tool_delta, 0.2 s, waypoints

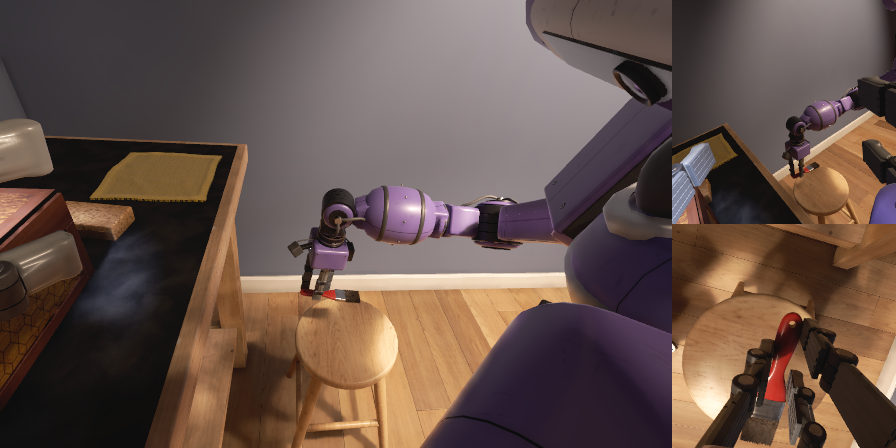R 9 633 607, -13 99 0, -14 -2 99, 20. L -183 96 167, 44 11 89, 90 -1 -45, 128. Camera 1251, 5 58 82, 100 -9 0

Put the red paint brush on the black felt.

R564495363495530528488 L500500500500500500500
